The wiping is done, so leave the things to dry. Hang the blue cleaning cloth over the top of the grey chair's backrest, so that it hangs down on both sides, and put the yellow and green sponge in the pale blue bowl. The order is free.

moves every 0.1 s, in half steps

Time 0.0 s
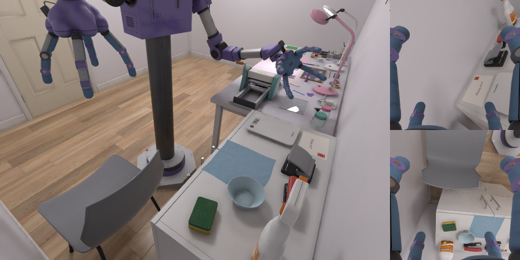C539 R429565387500600500596500528195t500390679i609500679m500609679r391500679 L623592465515507401403483484196t500610679i610500679m500390679r390500679

Rt500501500i499500500m500499500r501500500
R501510498495498497500t500512500i488500500m500488500r512500500
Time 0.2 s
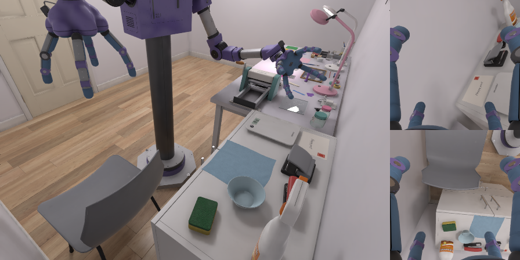C539 R429566386500600500596500528195t500392679i608500679m500608679r392500679 L624592465515507401403483484196t500610679i610500679m500390679r390500679

R504524493488494494500
R507532490485492490500t500510499i489500499m500489499r510500499
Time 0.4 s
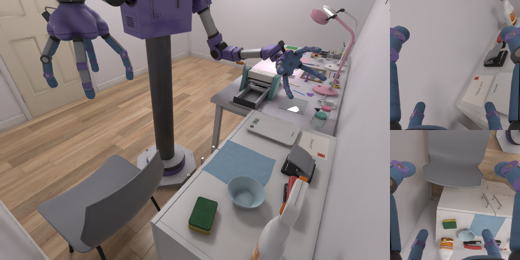C539 R429569385503600495595499531176t500402679i598500679m500598679r402500679 L623592465515507401403483484196t500610679i610500679m500390679r390500679

R512528490485492490500t500506499i490500499m500490499r510500499
R514524491485492490500t500505500i489500500m500489500r511500500
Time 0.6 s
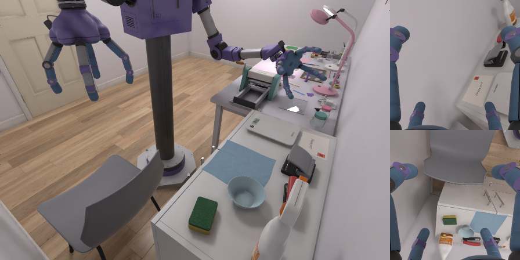C539 R431571384507599490594497534166t500406679i591500679m500591679r408500679 L624592465515507401403483484196t500610679i610500679m500390679r390500679

R514522491484492492500t500505500i488500500m500488500r512500500
R522526484482492491500t500507500i487500500m500487500r513500500
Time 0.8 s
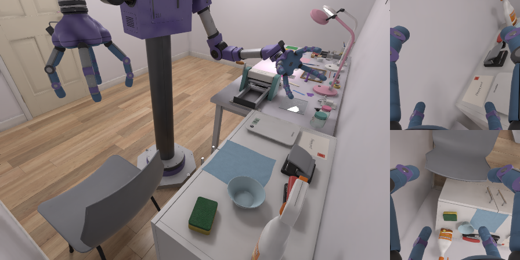C539 R432574383510598484593496537155t500409679i584500679m500584679r416500679 L623592465515507401403483484196t500610679i610500679m500390679r390500679

R534536473479488489500t500508500i495500500m500495500r505500500
R545544465474486489500t500509500i495500500m500495500r505500500
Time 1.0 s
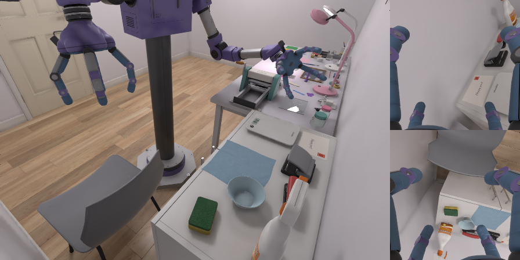C539 R436578380515596477591495541145t500415679i580500679m500580679r420500679 L624592465515507401403483484196t500610679i610500679m500390679r390500679

R547548466471486490500t500509500r503500500
R542546470472488493500t500499500i496500500m500496500r504500500
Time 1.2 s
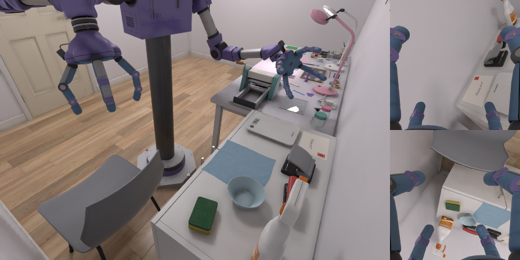C539 R441582376520593469589497546137t500420679i578500679m500578679r422500679 L623592465515507401403483484196t500610679i610500679m500390679r390500679

R534538477478492495500t500507500i482500499m500483499r518500499
R528530481483494498500t500504500i499500500m500499500r501500500
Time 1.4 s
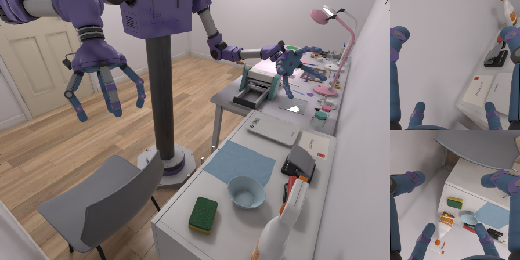C539 R445586373522590463587499549127t500422679i569500678m500569678r431500678 L623592465515507401403483484196t500610679i610500679m500390679r390500679

R526524484486496497500i504500500m500504500
R529524483485496499500
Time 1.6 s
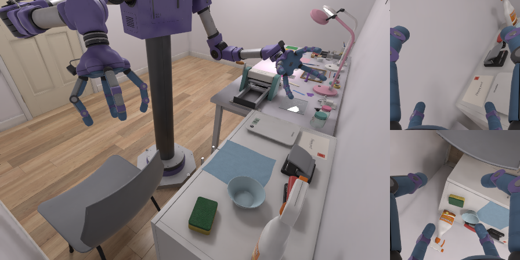C539 R447588372523588459586501550131t500424679i574500679m500575679r426500679 L623592465515507401403483484196t500610679i610500679m500390679r390500679

R531524482487496500500
R535524480488496501500
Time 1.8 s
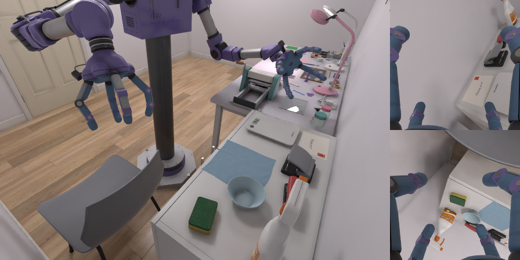C539 R451591369524586455586503552133t500423679i576500679m500576679r424500679 L624592465515507401403483484196t500610679i610500679m500390679r390500679

R533524479487498503500
R539526477486498502500
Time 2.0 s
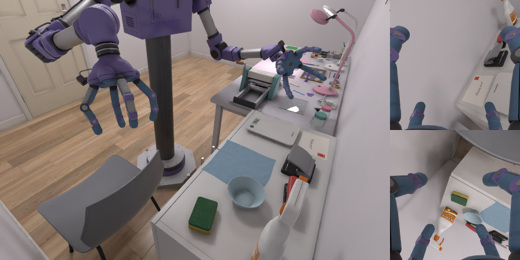C539 R454593367524584452585506552133t500423679i576500679m500576679r424500679 L623592465515507401403483484196t500610679i610500679m500390679r390500679

R548530473486496502500
R553532471485496503500
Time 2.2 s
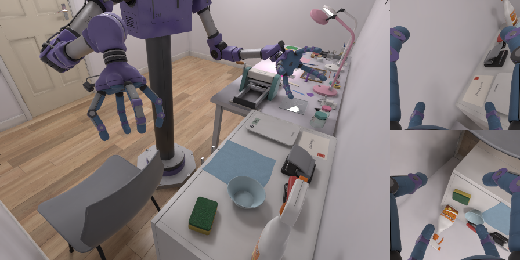C539 R460596364524582448584509554133t500423679i576500679m500576679r424500679 L623592465515507401403483484196t500610679i610500679m500390679r390500679

R558534469484498505500
R565538466481498506500
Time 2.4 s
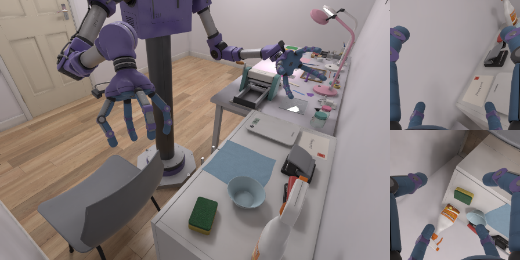C539 R466600360523580444583513554133t500423679i576500679m500576679r424500679 L623592465515507401403483484196t500610679i610500679m500390679r390500679

R570540464480498508500
R572542465479498510500
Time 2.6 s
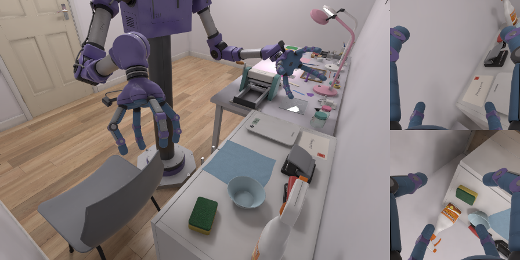C539 R473603356522577439582519554133t500424679i576500679m500576679r424500679 L623592465515507401403483484196t500610679i610500679m500390679r390500679

R574540466479500510500
R575538467480500512500
